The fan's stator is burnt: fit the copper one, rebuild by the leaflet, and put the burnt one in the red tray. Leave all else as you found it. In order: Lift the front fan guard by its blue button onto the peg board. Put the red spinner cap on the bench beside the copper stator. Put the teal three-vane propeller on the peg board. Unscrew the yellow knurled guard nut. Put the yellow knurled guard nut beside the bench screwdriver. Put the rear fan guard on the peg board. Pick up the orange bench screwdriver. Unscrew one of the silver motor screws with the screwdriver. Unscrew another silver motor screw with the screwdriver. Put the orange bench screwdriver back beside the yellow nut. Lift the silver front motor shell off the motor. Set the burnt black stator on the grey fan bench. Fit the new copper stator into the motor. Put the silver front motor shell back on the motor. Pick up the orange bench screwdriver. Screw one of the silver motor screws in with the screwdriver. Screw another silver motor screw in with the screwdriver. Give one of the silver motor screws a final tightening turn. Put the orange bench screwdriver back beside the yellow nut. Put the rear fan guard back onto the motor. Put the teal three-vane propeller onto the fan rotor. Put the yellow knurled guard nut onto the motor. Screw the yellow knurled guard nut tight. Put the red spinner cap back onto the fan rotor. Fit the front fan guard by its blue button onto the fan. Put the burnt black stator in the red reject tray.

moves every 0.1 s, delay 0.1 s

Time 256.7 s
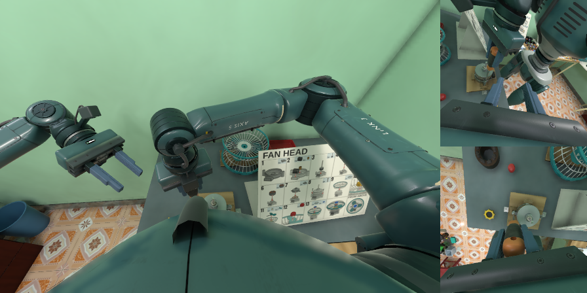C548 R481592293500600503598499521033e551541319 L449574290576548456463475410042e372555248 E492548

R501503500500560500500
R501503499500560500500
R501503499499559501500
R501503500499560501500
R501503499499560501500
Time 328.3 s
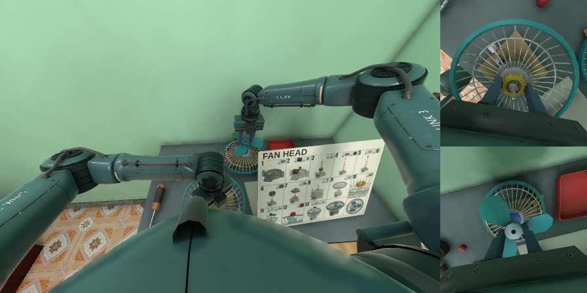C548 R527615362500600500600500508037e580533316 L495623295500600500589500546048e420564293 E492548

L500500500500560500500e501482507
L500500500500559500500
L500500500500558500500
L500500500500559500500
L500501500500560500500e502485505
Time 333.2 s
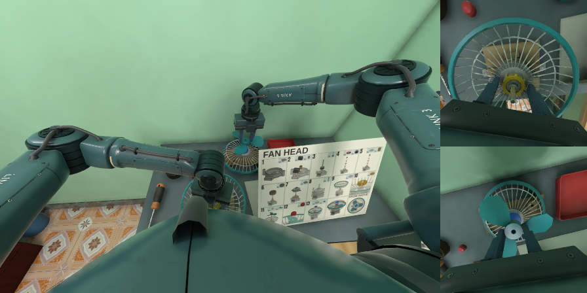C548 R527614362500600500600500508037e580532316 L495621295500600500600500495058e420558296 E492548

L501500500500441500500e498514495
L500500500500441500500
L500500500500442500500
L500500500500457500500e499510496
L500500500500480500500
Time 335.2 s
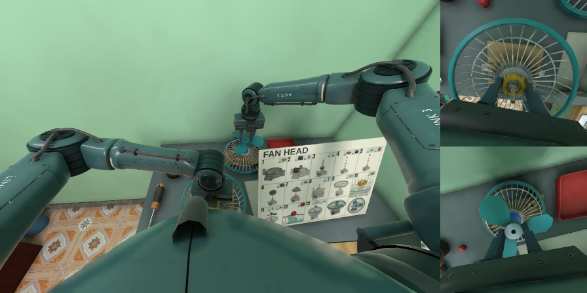C548 R527614362500600500600500508037e580532316 L495621295500600500596500473049e421554297 E492548

L500501499500559500500
L500501499500559500500
L500501499500559500500
L500501499500559500500e504485504
L500501499500559500500
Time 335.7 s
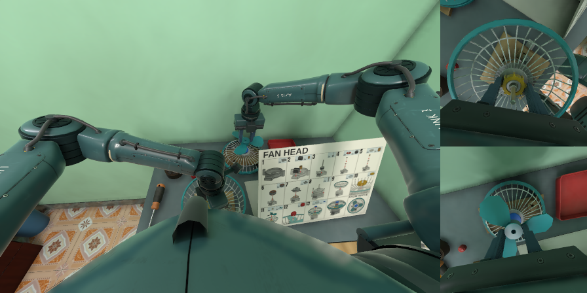C548 R527614362500600500600500508037e580532316 L495622295500600500518500402049e423547299 E492548

L500501499500559500500
L499501499500559500500
L499501499500559500500
L499501499500559500500e504488502
L499501499500559500500
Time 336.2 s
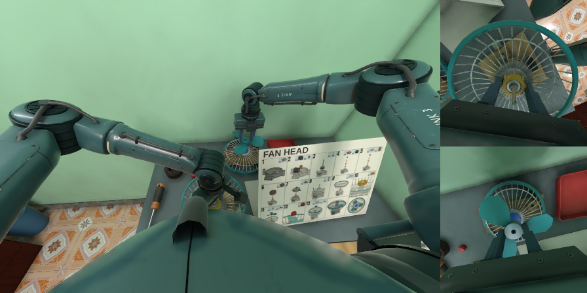C548 R527613362500600500600500508037e580531316 L495621295500600500426500433049e424542300 E492548

L499501499500560500500
L499501499500559500500
L499501499500559500500
L499501499500553500500e505492501
L499501499500532500500
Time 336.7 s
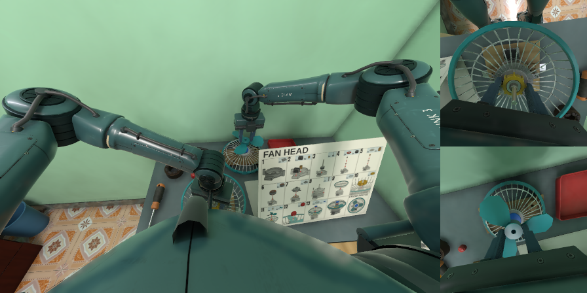C548 R527613362500600500600500508037e580532316 L495622295500600500407500538049e426537301 E492548

hold
R500500500
L499501499500500500500
L500500500
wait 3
L500500500500500500510
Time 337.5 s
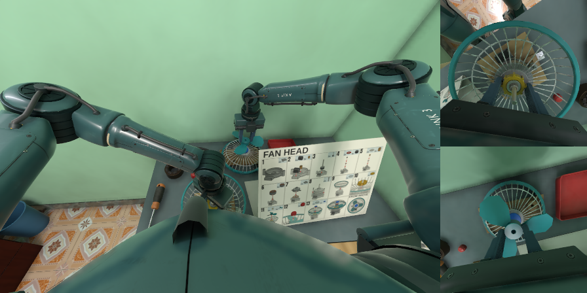C548 R527614362500600500600500508037e580532316 L495622295500600500422500562049e427536301 E492548

L500500500500500500509
hold
hold
L500500500500497500500
L500500500500477500500
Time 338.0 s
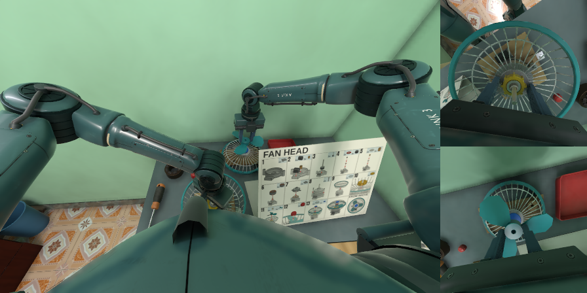C548 R527614362500600500600500508037e580532316 L495622295500600500421500561058e427536301 E492548

L499500500500454500500
L500500500500444500500
L500500499500442500500e497508499
L500500500500441500500
L500500500500441500500
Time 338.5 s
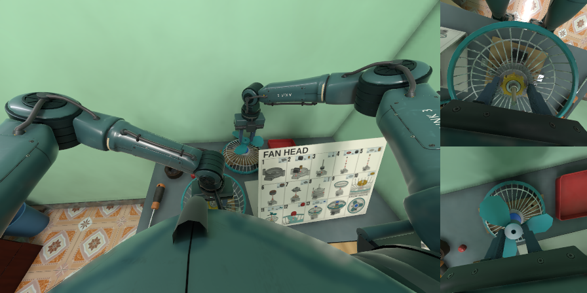C548 R527614362500600500600500508037e580532316 L495622295500600500406500466058e425540300 E492548

L500500500500440500500e498507499
L500500500500441500500
L501500500500441500500
L500500500500442500500
L500500500500441500500
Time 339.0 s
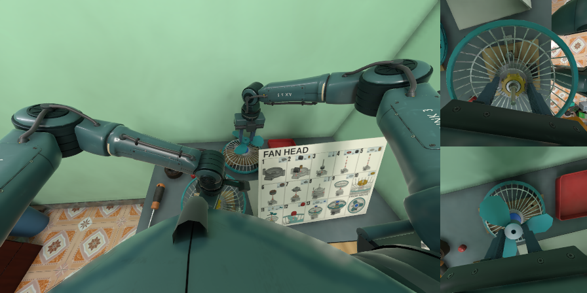C548 R527613362500600500600500508037e580531316 L495621295500600500490500400058e423546299 E492548

L500500500500441500500
L500500500500442500500e497511497
L500500500500441500500
L500500500500441500500e497510497
L500500500500441500500
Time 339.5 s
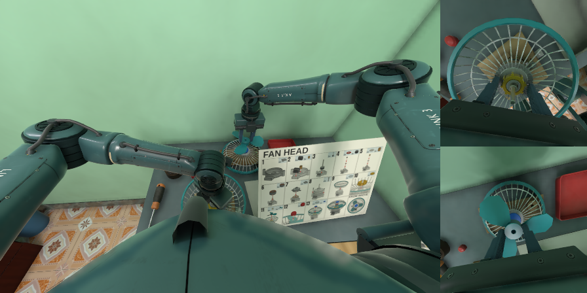C548 R527614362500600500600500508037e580532316 L495622295500600500586500448058e422553298 E492548

L500500500500441500500
L500500500500441499500
L500500500500442499500e497513495
L500500500500441500500
L500500500500441500500
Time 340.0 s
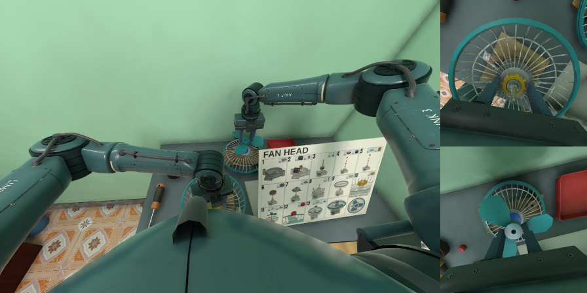C548 R527614362500600500600500508037e580532316 L495621295500600500584500555058e420561295 E492548

L500500500500444500500
L500500500500464500500e500508497
L500500500500486500500
hold
hold
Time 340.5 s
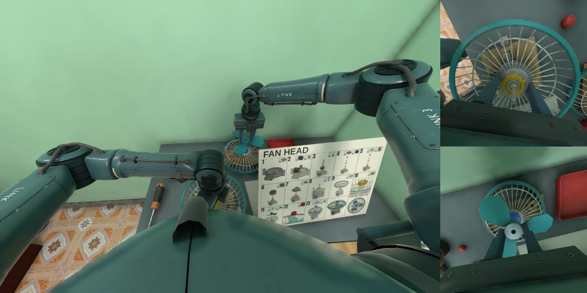C548 R527613362500600500600500508037e580532316 L495621295500600500542500591058e420565293 E492548

L500500500500501500460
L500500500500501500460
L500500500500500500460
L500500500500500500490
L500500500500503500490
L500500500500522500490
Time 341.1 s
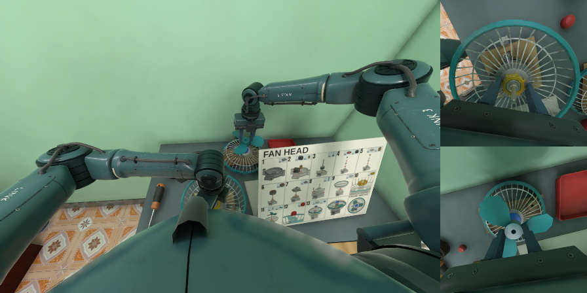C548 R527613362500600500600500508037e580532316 L495621295500600500543500590050e420565293 E492548

L500500499500545500500
L500500499500557500500e501484506
L500500499500559500500
L500500499500559500500
L500500499500559500500e503483506
